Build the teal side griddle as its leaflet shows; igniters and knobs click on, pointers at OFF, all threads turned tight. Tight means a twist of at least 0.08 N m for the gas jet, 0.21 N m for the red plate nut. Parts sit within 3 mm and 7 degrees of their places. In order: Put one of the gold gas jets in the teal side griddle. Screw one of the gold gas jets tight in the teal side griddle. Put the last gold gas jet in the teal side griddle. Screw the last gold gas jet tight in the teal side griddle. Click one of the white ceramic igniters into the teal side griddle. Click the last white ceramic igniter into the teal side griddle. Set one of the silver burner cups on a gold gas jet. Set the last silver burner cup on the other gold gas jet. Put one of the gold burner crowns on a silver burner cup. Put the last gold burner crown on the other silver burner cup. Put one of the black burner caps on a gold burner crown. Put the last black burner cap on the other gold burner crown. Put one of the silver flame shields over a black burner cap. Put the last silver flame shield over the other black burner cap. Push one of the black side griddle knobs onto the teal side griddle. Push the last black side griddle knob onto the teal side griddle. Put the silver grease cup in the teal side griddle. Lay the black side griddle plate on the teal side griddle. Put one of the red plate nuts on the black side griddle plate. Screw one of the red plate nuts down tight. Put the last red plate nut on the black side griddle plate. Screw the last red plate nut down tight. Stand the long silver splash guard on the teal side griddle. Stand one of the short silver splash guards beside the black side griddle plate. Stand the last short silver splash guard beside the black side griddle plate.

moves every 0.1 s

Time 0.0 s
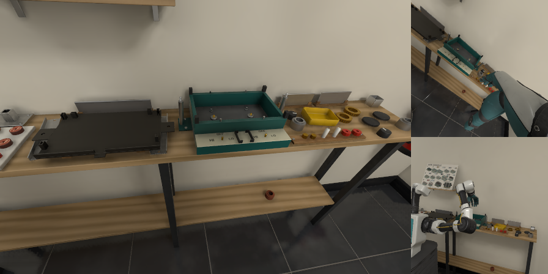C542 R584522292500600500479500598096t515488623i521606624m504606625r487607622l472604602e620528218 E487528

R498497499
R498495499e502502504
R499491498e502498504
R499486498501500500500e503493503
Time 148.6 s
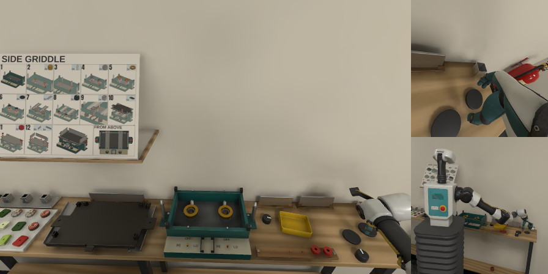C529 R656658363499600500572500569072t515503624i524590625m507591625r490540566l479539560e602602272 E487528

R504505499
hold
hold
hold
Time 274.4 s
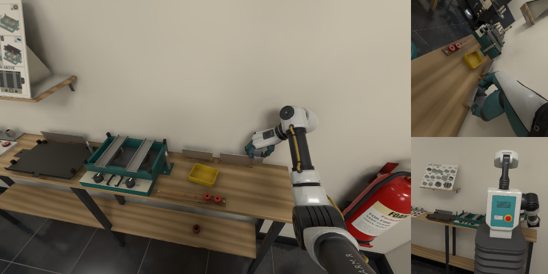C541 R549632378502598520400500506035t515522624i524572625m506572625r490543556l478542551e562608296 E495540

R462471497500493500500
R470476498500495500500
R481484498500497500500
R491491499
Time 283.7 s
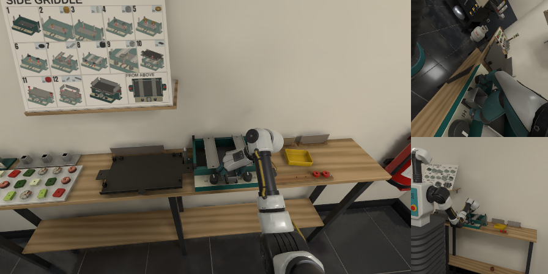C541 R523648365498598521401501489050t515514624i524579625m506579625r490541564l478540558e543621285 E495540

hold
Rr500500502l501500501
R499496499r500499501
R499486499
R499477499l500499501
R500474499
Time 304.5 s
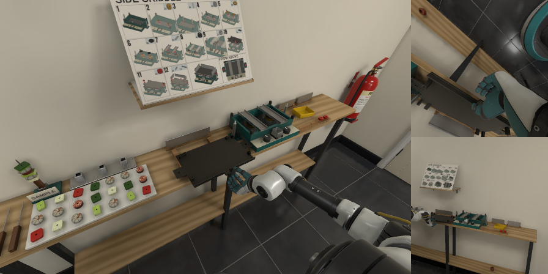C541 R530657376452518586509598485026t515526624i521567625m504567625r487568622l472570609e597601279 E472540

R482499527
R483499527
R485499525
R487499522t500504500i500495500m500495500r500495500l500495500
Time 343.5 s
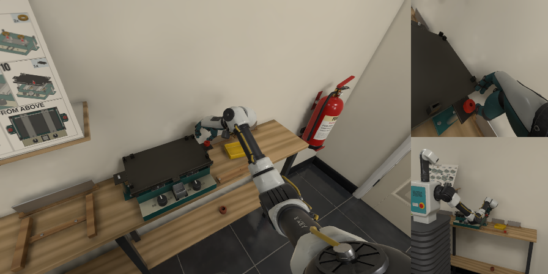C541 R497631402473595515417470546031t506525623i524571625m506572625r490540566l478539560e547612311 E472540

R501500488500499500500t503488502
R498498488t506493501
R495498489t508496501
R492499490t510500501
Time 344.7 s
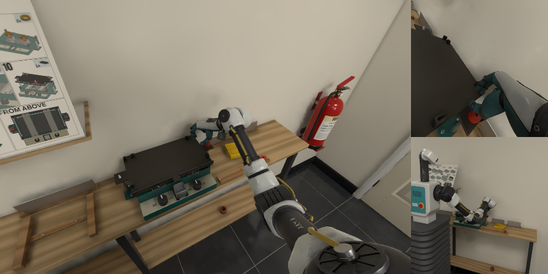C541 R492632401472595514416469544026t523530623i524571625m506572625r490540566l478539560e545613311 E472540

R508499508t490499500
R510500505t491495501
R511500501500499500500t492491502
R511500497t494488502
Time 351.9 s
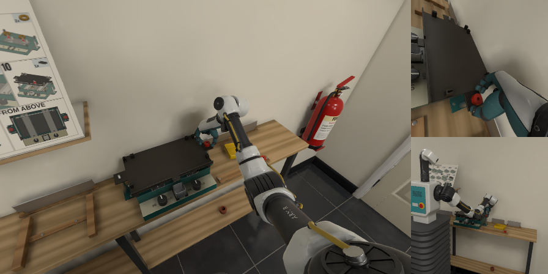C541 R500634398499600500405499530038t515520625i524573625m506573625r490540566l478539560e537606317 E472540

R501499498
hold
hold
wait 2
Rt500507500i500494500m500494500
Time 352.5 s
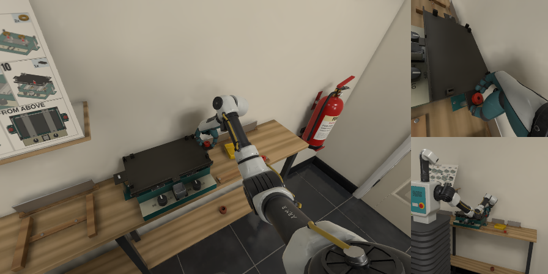C541 R500634398500600500404500530038t515520625i524573625m506573625r490540566l478539560e536606317 E472540

Rt500513500i500488500m500488500
R500499499t499512500i500488500m500488500
Rt500502499i499499499m500500499
Rt500509497i499499499m500499498r500500498l501500498
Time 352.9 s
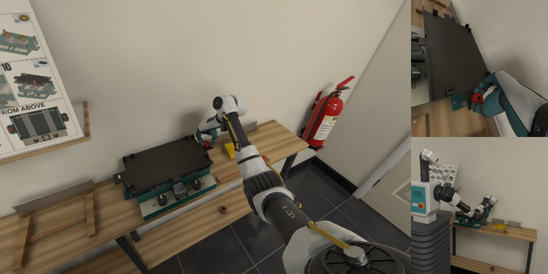C541 R500634398500600500404500530022t516527625i524564625m506566625r490540566l478539560e536606318 E472540

Rt501518493i498495497m499494496r500500497
Rt502523492i499491497m499490496r500500497l501501497
Ri499491497r500500497
Ri499489497m500489496r500500497l501501497
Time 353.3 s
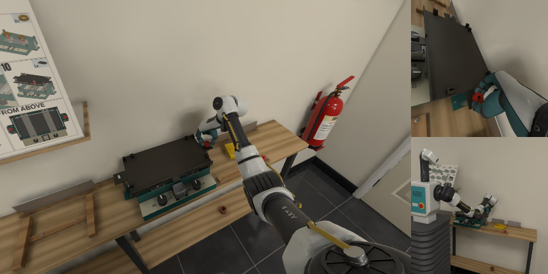C541 R500635398500600500404500530019t516530624i524564624m506564624r490540562l479540557e536606318 E472540

Rt501522492r500500497
Rr500500497l500500498
Rt500522492i498491497r500501497l500500498
R499497499500508500500
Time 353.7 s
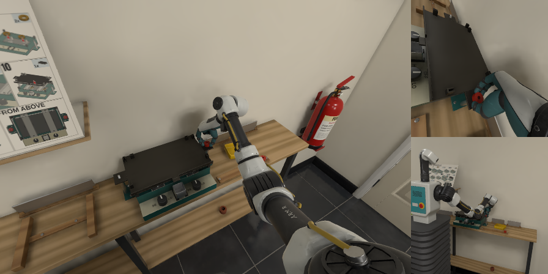C541 R500635398500600500405500530019t516530624i523563625m506564624r490541559l479540553e536606318 E472540

R499497499500523500500m500491496r500501498l500501498
R499498499501536500500
R499498499501541500500
R499497500501542500500t505522493m499489496r500501499l500501499
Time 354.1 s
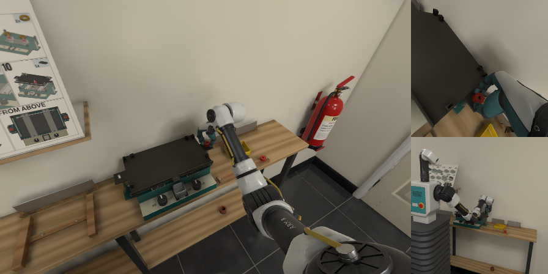C541 R500635398500600499428500570018t510530623i523562624m507566625r490541557l478541552e536613311 E472540

R500497501501542500500
R501497501501537500500t509522493i499493498m498487496
R501497500501527499500
R502497500500518499500t511522492m499487495r499501499
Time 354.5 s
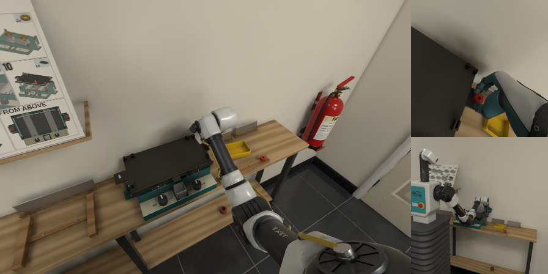C541 R500635398500600500464500593018t509531623i524561624m506566625r490542556l478542551e529618305 E472540

R501497500500515499500
R501497500500515499500
R501497499501515499500t512522493
R501497499501515500500
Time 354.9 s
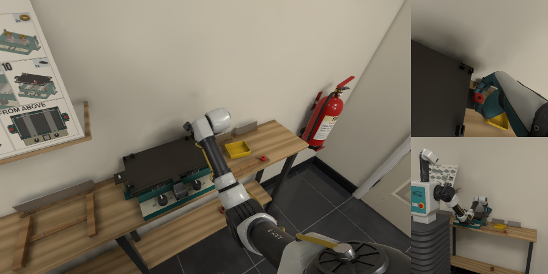C541 R500635398500600500482500598017t510531623i525561624m506566625r490543556l478542551e525619304 E472540

R501497499500515500500t513522492
R501497500500515499500
R501497499500515499500t514522492i497493497m499486494
R501497499501515499500
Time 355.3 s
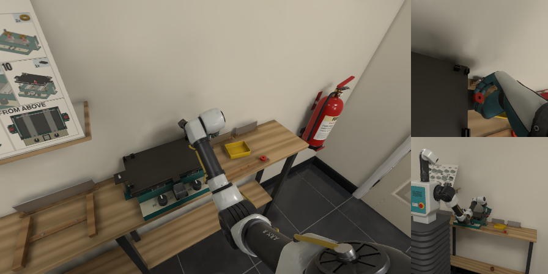C541 R500635398500600500501500600018t512531623i524561624m506566625r490543556l478542551e521619303 E472540

R502497499501515500500
R502497499500515500500
R502497499500515499500
R500498498500497500500t513522492
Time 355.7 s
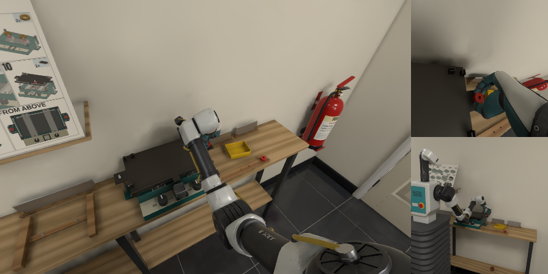C541 R500635398500600500518500598018t512531623i524561624m506566625r490543556l478542551e517618303 E472540

hold
hold
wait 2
Rt507514495i498494498m500491496
Rt502503499i500499499m500498499
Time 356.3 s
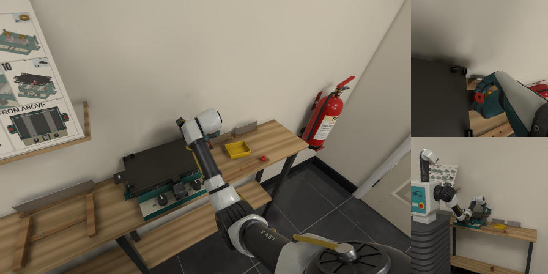C541 R500635397499600500509500600019t515531624i524562624m506566625r490543556l478542551e518618302 E472540

Rt500498500i500502500m500501500
Rt500497500i500504500m500503500
Rt500493500i500507500m500506500r500500501l500500501
Rt500492501i499508501m500507500r500498504l501498503
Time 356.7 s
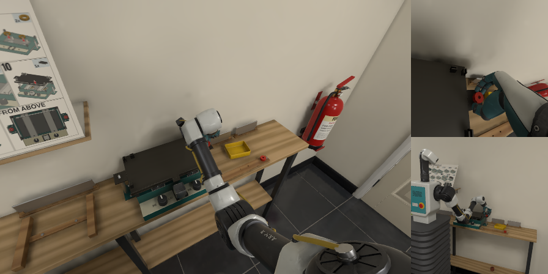C541 R500634397499600500510500600030t514525624i525569624m506571625r490543557l478542552e518618303 E472540

Rt501495501m500503500r500499503l500499503
Ri499502501r500498506l501498505
Rm501498500l500500503
Rr500500504l500500503
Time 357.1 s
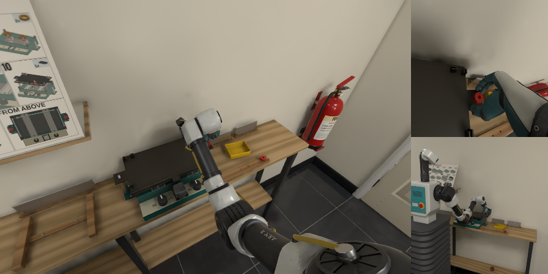C541 R500634397499600500510500599036t515521625i523572625m506573625r490540563l478540557e518618303 E472540

Rr500500502l500500502
Rr500500502
Rr500500502
Rl501500501
R500498500
R501498501501500499500t500503500i500497500m500498500l501499501
Rt500512500i500488500m500488500
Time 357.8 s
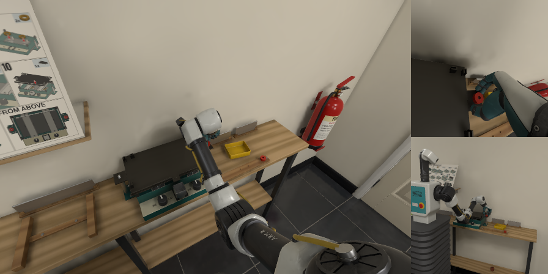C541 R500634398500600500510500599034t515522625i523572626m507571625r490541566l479539559e518618303 E472540

Rt500512500i500488500
Rt500502499i500498499m499499499
Rt501509497i499499498m499499498r500500499l500500499
Rt502518493i499494497m499494496r500500497l500500497
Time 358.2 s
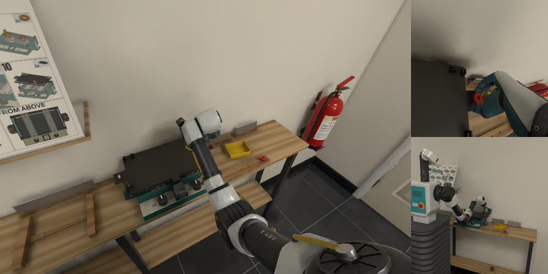C541 R500635398500600501510499599022t515528624i523565625m506565625r490540566l479539559e518618303 E472540

Rt502524492i499490497m500490496l501500497
Ri499490497r500500497l501501497
Ri498489497m500490497r500500497l501501497
Rt503523492i498489497
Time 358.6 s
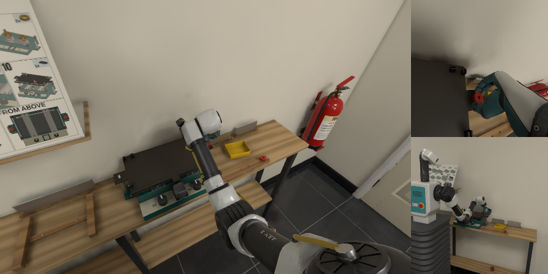C541 R500635398500600500510500599019t515530624i524564625m506564624r490540562l479540555e518618303 E472540

Rr500500497l500500498
Rl500500498
R500497499500502500500r500501497l500500498
R500497499500510500500
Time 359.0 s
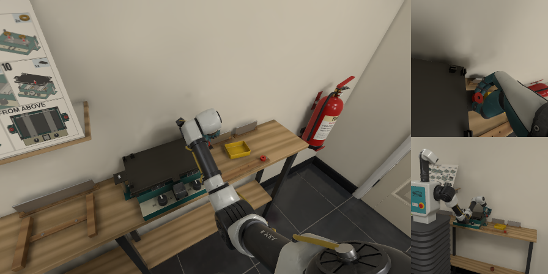C541 R500635398500600501511499599019t515529624i523564625m506563625r490540559l479540553e518618303 E472540

R500497499500518500500r500501498l500501499
R499497499500522500500
R500497499500523500500
R500497499500523500500t507524492m499490495r500501499l500501499
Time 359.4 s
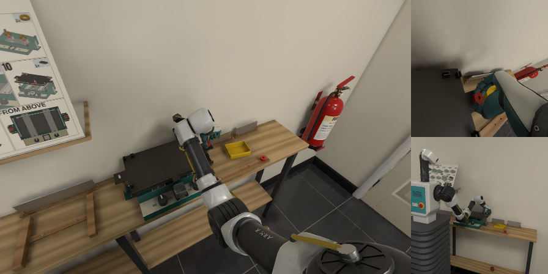C541 R500635398500600500537500593019t510530624i524562625m507564625r490541557l478541552e513616303 E472540

R501497499500524500500
R500497499500523499500t511523492i498491497m499489495r500501499
R500497499500523499500
R501497498500523499500
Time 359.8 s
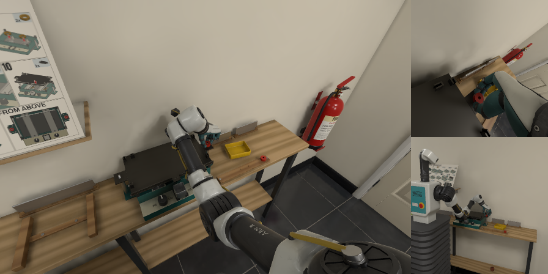C541 R500635398500600500564500577018t513530624i523561624m506565625r490542556l478542551e508612305 E472540

R502497498500521500500
R502497497500513500500t509523492i499494498m499487494r499501500
hold
hold
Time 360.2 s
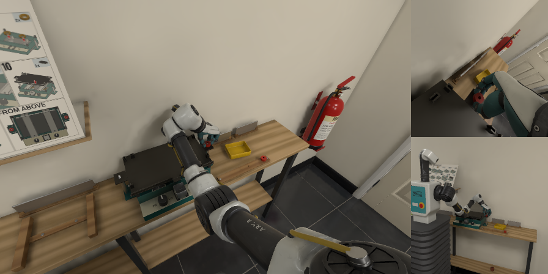C541 R500635398500600501577500564018t512531624i524561624m505566625r490543556l478542551e505609307 E472540

hold
R500498498500500500500
Rt511522492i497493498
hold
hold
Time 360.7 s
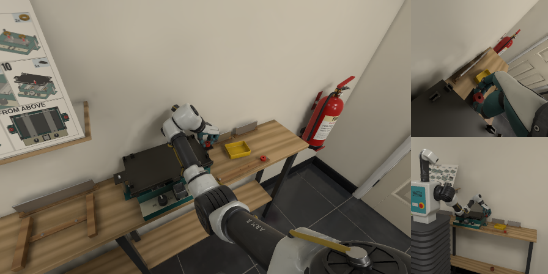C541 R500635398500600501576500564018t513531624i524562625m505566625r489543556l478542551e505609307 E472540

hold
R500498498500500500500
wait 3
R500498498500500500500
Rt512522492i498491497m500486494
hold
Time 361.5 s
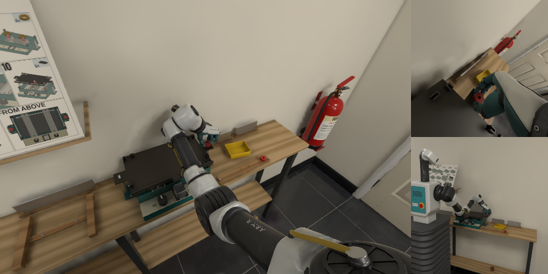C541 R500635398499600501576500565018t514531624i524562625m505565624r489543556l478542551e505609307 E472540

hold
Rt508516495i498494498m501490496
Rt502505499i499498499m500497499
Rt499499500i500501500m500501500
Rt500497500i500504500m499503500
Rt500494500i500506500m500505500
R499498499t501492500i499509500m501508500r500500503l500499501
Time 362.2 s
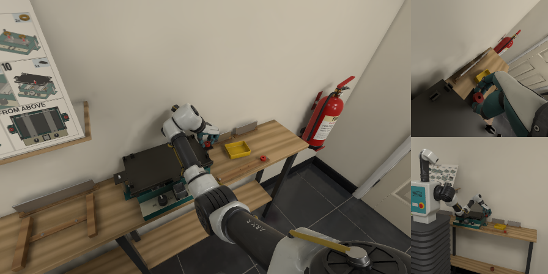C541 R500635398499600501576500565026t514527624i525566625m505569625r489543556l478542551e505609307 E472540

R499498499i499508500m501503500r500498506l501498505
Rt501497500i499504500r501496505l501499504
Rr500498505l501498504
Rm501499500r500500504l501498503
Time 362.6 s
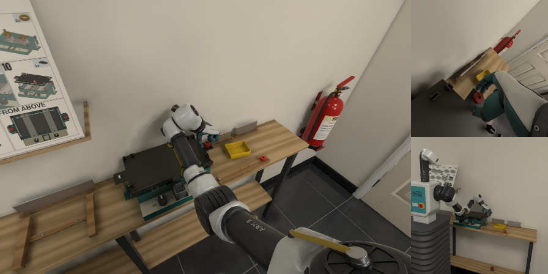C541 R500635398499600501576500565037t515521624i523573625m506573625r490540562l479540555e505609308 E472540

hold
Rr500500502l500500502
hold
Rt500498500i500502500m500503500
R502489499500500499500l500501501
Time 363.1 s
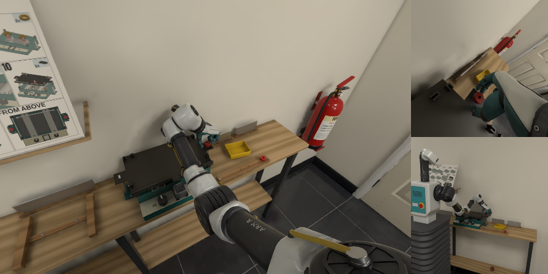C541 R500634398499600501576500565039t515520624i523574625m507574625r490540566l479538559e505609308 E472540

R507476498500499499500
R516473498500493500500
R526484498499486500500
R533495498499481500500
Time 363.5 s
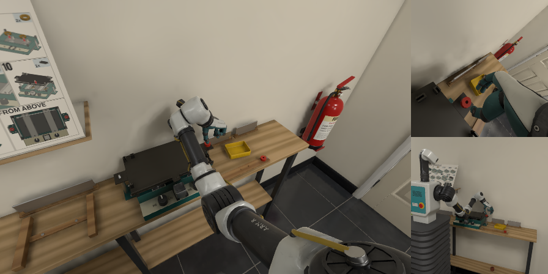C541 R507627398500600500567500574041t515519624i523575625m507575625r490540566l478539559e510610309 E472540

R536500498500480500500
R536502498500480500500
R534502498500480500500
R533502498500480500500
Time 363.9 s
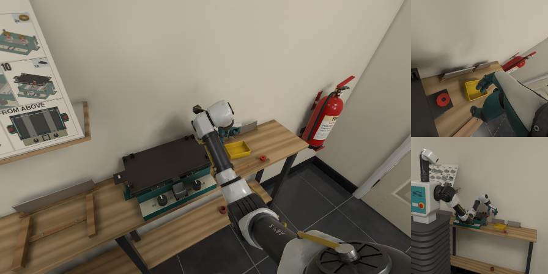C541 R521628398500600500544500590041t515519624i523575625m507575625r490540566l478539559e526617307 E472540

R534504498500480500500
R535507498500480500500
R535508498500480500500
R535510498500480500500
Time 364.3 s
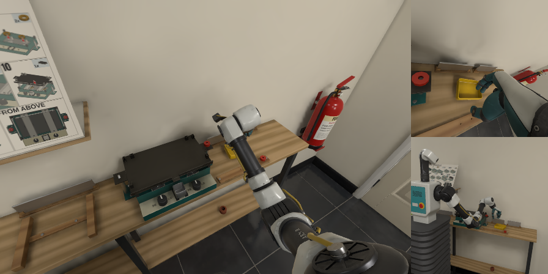C541 R535632397501600500518500598041t515519624i523575625m507575625r490540566l478539559e548618304 E472540

R534512498500481500500
R534514498500480500500
R534515497500480501500
R534517497500480501500
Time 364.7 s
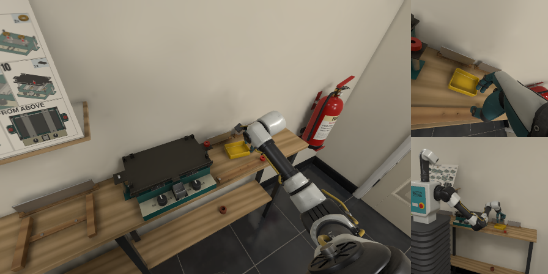C541 R549638397501600499489501599041t515519624i523575625m507575625r490540566l478539559e572612299 E472540

R535518498500480500500
R534518498500480500500
R534519498500480500500
R529519498500484501500
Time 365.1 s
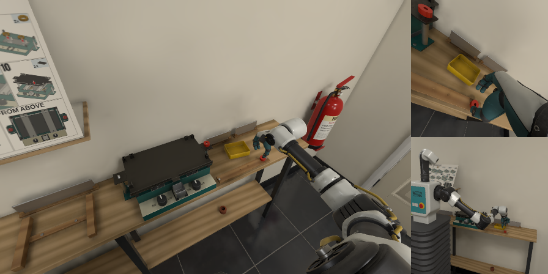C541 R563647396501600499463501593041t515519624i523575625m507575625r490540566l478539559e587601296 E472540

R521519499500488501500
R511514499500493500500
R503507499
R500501499
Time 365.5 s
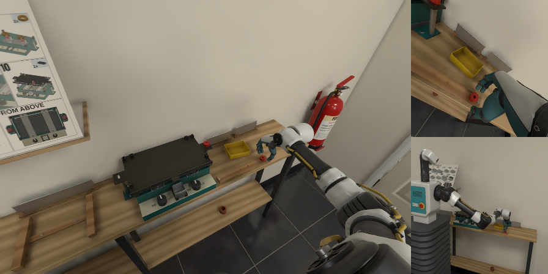C541 R567652396501600499455501589041t515519624i523575625m507575625r490540566l478539559e588600296 E472540

hold
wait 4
R499499499
hold
R499498500
